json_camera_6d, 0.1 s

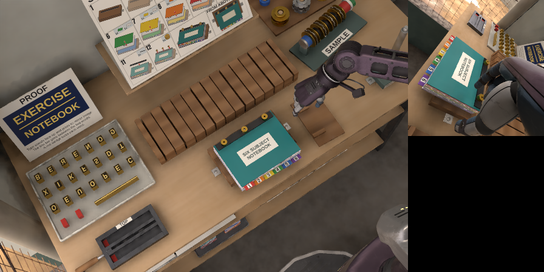R 275 -72 1343, 8 39 92, -92 38 -9, 35, tips 13 7 105, 13 72 106, 5 36 63, -8 34 56, -18 32 50. Base. Camera 1413, -9 -38 -92
{"arm": {"position": [0.275, -0.072, 1.343], "rotation": [0.385, 0.838, -0.386, -0.920, 0.383, -0.085], "gripper": 0.035, "thumb": [0.013, 0.007, 0.105], "index": [0.013, 0.072, 0.106], "middle": [0.005, 0.036, 0.063], "ring": [-0.008, 0.034, 0.056], "little": [-0.018, 0.032, 0.050]}, "base": [0.000, 0.000, 0.000]}

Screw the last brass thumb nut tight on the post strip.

{"done": true}
